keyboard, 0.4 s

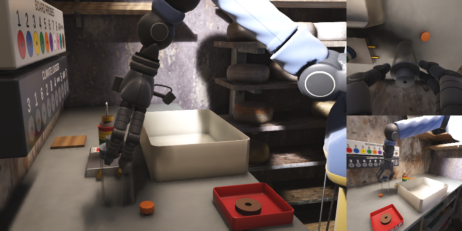R -124 237 651, -34 94 -6, 19 0 -98, 68, tips 0 -46 177, 15 45 178, -15 45 178. Base. Camera 1222, 0 24 97, 100 1 0

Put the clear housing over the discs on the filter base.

> r5 x21 thumb 0 13 -3 index 0 -9 -2 middle 0 -9 -2
